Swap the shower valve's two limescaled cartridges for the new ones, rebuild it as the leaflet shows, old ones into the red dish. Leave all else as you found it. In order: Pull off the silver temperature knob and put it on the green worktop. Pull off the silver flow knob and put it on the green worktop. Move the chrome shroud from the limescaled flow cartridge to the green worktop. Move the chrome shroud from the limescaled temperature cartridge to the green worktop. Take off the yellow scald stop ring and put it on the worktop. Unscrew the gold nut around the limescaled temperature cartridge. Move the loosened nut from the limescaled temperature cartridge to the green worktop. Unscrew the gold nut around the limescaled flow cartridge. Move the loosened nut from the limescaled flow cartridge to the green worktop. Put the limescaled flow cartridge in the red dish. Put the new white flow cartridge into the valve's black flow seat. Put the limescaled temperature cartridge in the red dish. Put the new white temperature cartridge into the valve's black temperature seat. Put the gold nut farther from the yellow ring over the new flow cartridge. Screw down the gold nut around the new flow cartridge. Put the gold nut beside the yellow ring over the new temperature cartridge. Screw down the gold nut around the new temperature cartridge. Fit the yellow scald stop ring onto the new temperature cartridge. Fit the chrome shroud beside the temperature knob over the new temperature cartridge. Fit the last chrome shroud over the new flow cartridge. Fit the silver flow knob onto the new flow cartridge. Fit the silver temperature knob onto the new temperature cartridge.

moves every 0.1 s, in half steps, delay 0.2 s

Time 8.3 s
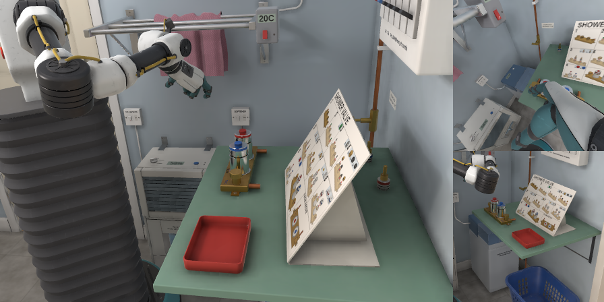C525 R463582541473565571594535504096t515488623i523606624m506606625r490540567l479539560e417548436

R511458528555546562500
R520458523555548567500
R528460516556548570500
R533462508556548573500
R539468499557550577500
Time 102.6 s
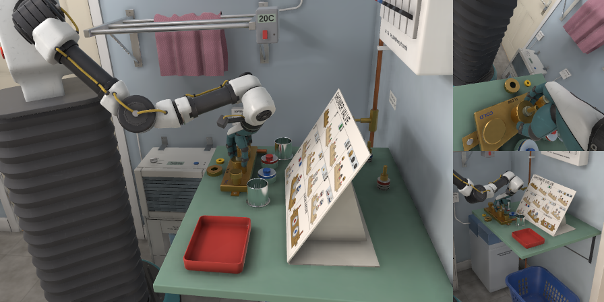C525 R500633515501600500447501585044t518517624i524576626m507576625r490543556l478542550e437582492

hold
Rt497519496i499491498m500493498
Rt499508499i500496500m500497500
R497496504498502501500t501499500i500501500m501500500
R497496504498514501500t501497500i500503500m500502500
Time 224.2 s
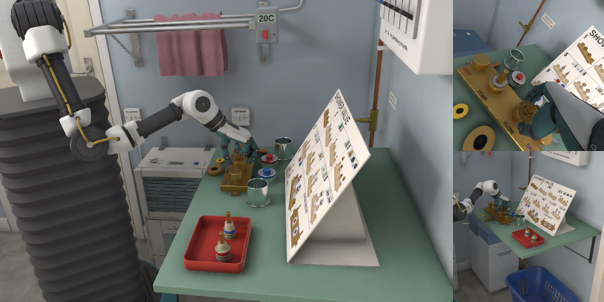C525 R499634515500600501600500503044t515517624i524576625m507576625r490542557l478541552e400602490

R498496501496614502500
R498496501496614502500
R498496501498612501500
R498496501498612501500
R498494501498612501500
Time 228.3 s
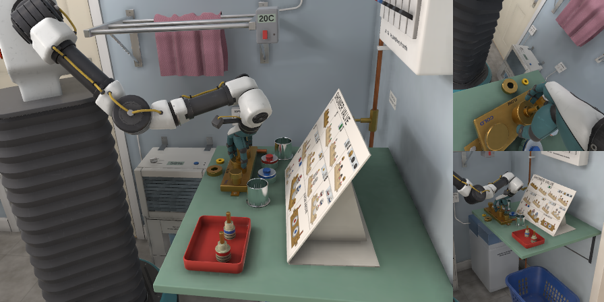C525 R499634515500600500464500593054t515512625i524581625m506581625r490540566l479539560e432583488

R498496501
Rt500505500i500495500m500495500
R497496499500502500500t500499500i500495500m500495500
R497496499500516500500t500503500i499499500m500498500
R497496499499536498500t500512499i499496500m500496499r500501498l500500498
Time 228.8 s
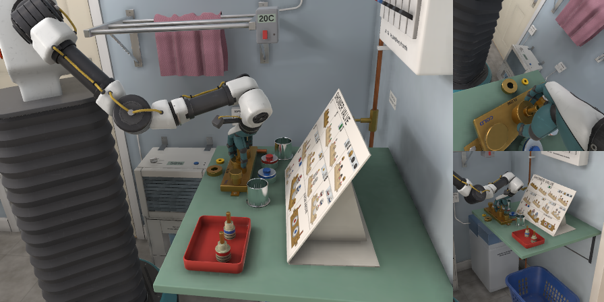C525 R499634515500600500464500593047t515515625i524577625m506577625r490540566l479539560e433583488

R497498499499566498500t501520497i499493499m500492498r500500497
R497498499500594500500t502520496i499491498m500491497r500500497l501500497
R498496501500606500500t502521496i499487498m500488497r500500497
R496496502502606499500t502520496r500500497l501501497
R496496502501604497500r500500497
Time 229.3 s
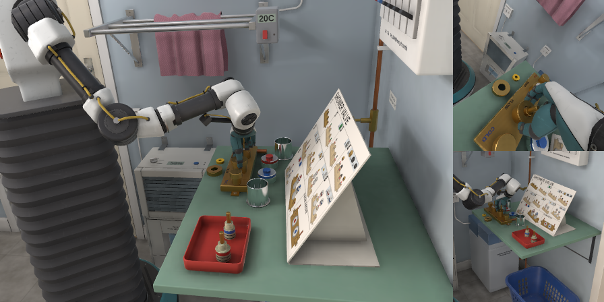C525 R499634515500600499506501600044t515518625i524577625m506577625r490540563l479539557e423586477

R498496501499604498500r500500497l500500498
R498496501499606498500r500501497l500500498
R498496501499606498500
R498496501499608498500
R498496501500610500500r499501498l500501498
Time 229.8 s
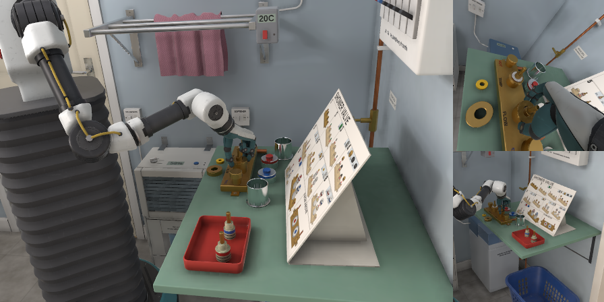C525 R499634515500600500583500556043t515518625i525576626m507577625r490540559l479540554e405595475

R498496501498614501500
R498496501498614501500
R498496501497614499500r500502499l500501499
R498496501497612499500
R498496501498614501500
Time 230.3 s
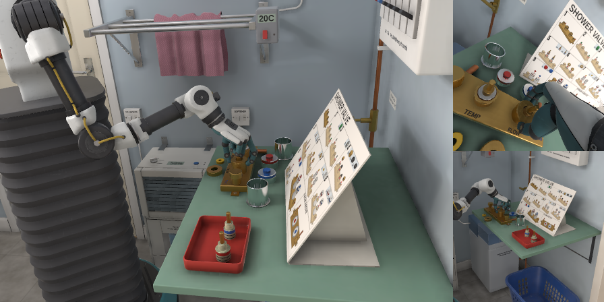C525 R499634515500600501593501464043t516518625i525576626m507576625r490542556l478541551e401603501

R498496501498614501500
R498496501498612501500
R498496501498612501500
R496494502500588500500
R496494500500548500500t503522495i498489498
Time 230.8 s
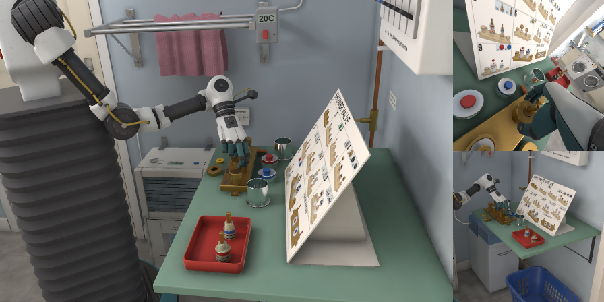C525 R499634515501600500521500402043t515517625i525575626m507575625r490543556l478542551e416596521

hold
hold
hold
Rt501517497i498492499m500493498
R498496501500496500500t500506499i499497499m500498499
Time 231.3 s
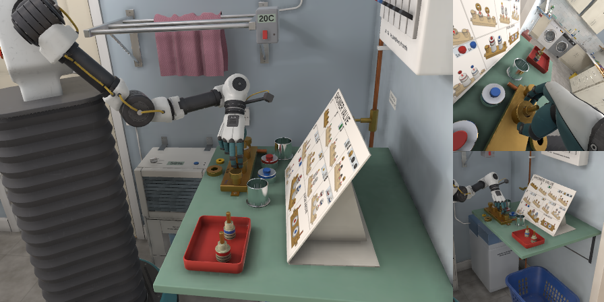C525 R499634515500600500481500402043t516517625i524575626m507575625r490543556l478542551e425590524

R498496501500482500500t500499500i500501500m500501500
R498496501500464500500t500497500i501503500m500503500
R498496501500434500500t499495500i500505500m500505500
R498498501500406500500i500505500m500505500r500498504l500499504
R496498502500392500500t499498500m500503500r500499503l500499503
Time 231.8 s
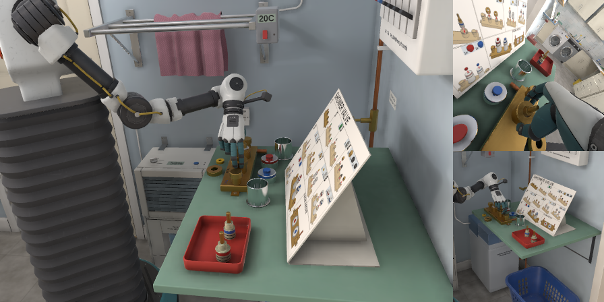C525 R499634515500600500493500400048t517514625i524577626m506577625r490543556l478542551e423592523

R496496500499388498500t499500500r500498507l501498505
R496496502499386498500t499501500i499500500r500499504l500500503
R498496501500386500500r500500504l500500503
R498496501502386499500r500500502l500500502
R498498501502386499500r500500502
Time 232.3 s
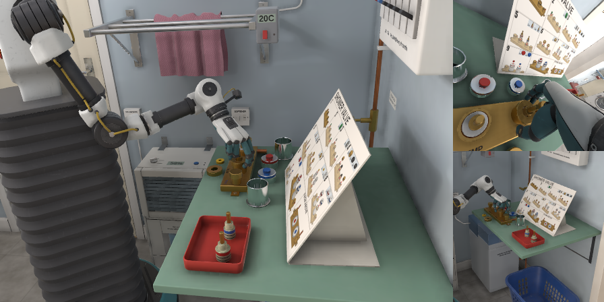C525 R499634515500600499574500432055t515511625i524582625m506581625r490541562l478540556e405602511

R498498501502386499500r500500502l501500501
R499496503502388499500r500500502l501500501
R499496503502390499500r500499501
R499496503503392501500l500499501
R499496503503394501500
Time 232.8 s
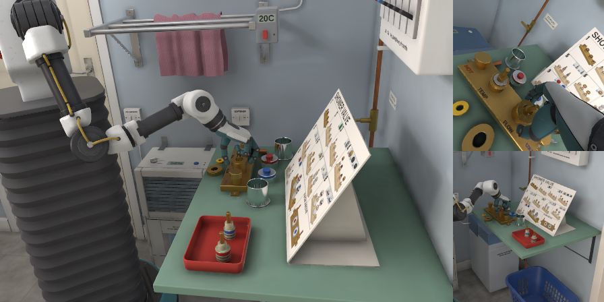C525 R499634515500600499597500525055t515512625i523582625m506581625r490541565l479540558e401600484

R501494502503396501500
R501496502501398502500
R500494500501398502500
R499494503502396504500
R499496503502390504500
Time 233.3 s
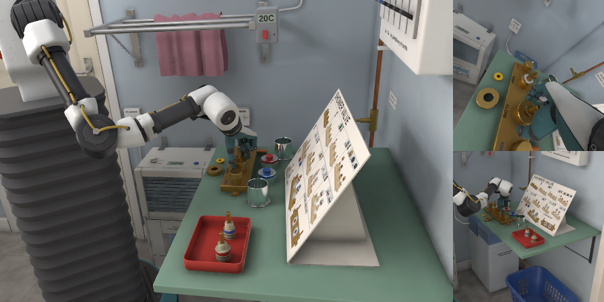C525 R499634515501600498539501592055t515512625i523582625m506581625r490540566l478539559e415589472

R497494504501410502500
R497494504501452502500
R496494500
hold
hold
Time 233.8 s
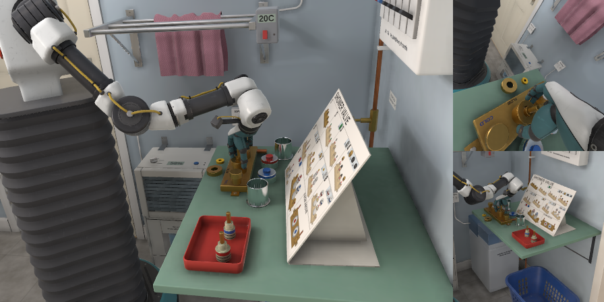C525 R500634515501600500465500594055t515512625i523582625m506581625r490540566l478539559e432583488

hold
hold
Rt500505500i500495500m500495500
hold
Rt500505500i500495500m500495500
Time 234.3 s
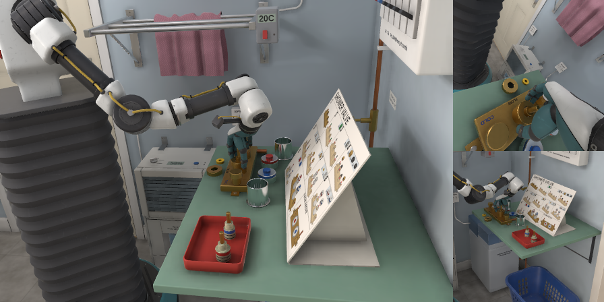C525 R499634515500600500464500593055t515512625i523582625m506581625r490540566l478539559e433583488

R498496501500504500500t500504500i500495500m500499500
R498498501500516500500t500503500i500498500m500498500
R497498499500536500500t501511498i500495499m500494498r500501498l501500499
R497496499499568498500t501518496i499492498m500491497r500500497l501500497
R497496499499594498500t502520496i499490498m499490497r500500497
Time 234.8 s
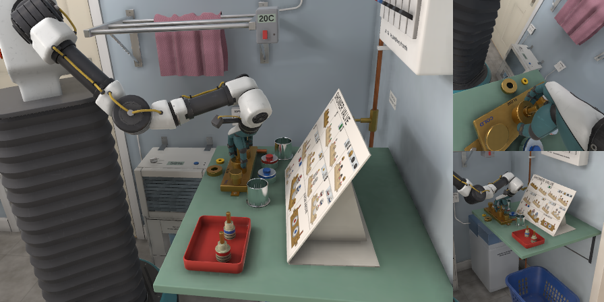C525 R499634515500600500468500595046t515516625i524577626m507578626r490540566l478539559e432583487

R496496500502606499500t502520496i498488498m499488497r500500497l501500497
R496496502502604499500r500500497
R498496501501604497500r500500497l500501498
R499496503499604498500r500500497l500500498
R498494501499604498500
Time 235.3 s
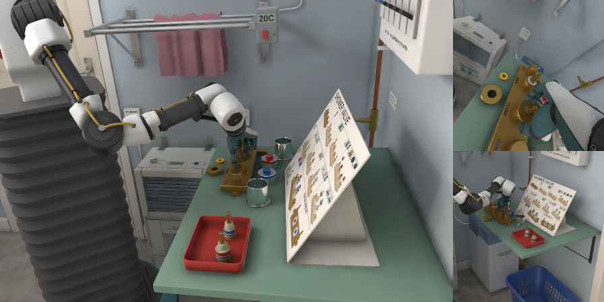C525 R499634515499600500542501591043t514518624i524577625m506577625r490540561l479539555e415589472

R498494501499606498500r500501497l500501498
R498496501499608498500
R498496501499612498500
R498494501497614499500
R498494501497616499500r499501499l500501499
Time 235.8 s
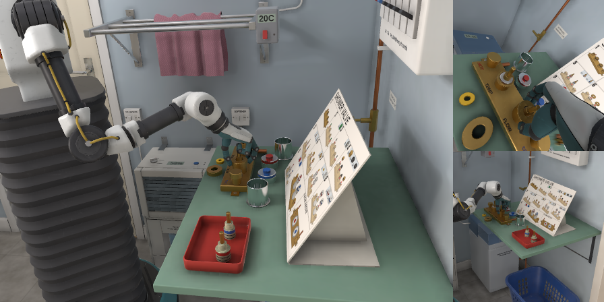C525 R499634515500600501597500523043t515518624i524576625m506577625r490541557l479540552e401600484

R498494501498614501500
R498494501498614501500
R498494501498614501500r500502499
R498494501498614501500
R498494501498612501500
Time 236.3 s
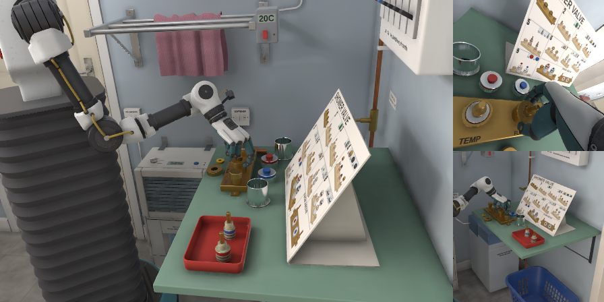C525 R499634515500600501572501431043t516518624i524576625m506576625r490542556l478542551e405602511

R497494499498612501500
R496494500497588499500
R496494500499548498500
R496494500500514500500t501521496m501490498
hold
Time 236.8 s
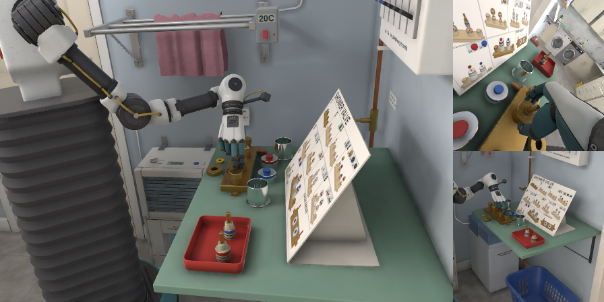C525 R500634515500600500487500401043t515517624i524575625m506576625r490543556l478542551e424591524

hold
Rt500516497i499492499m500493498
R498494501500496500500t500505499i500497499m500498499
R498494501500482500500t500499500i500501500m500501500
R498494501500464500500t500497500i500503500m500503500
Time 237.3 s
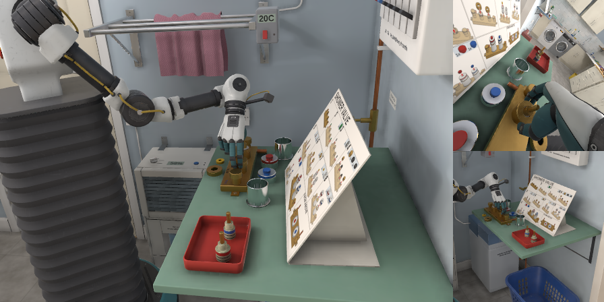C525 R499634515500600500481500402044t516517624i524576625m507576625r490543556l478542551e425590524

R498496501500432500500t500496500i500505500m500505500
R496498502500406500500
R496500500499390498500
R496498500501386497500t499499500r500499502l501498503
R498496501500388500500t499500500r500498506l500498505
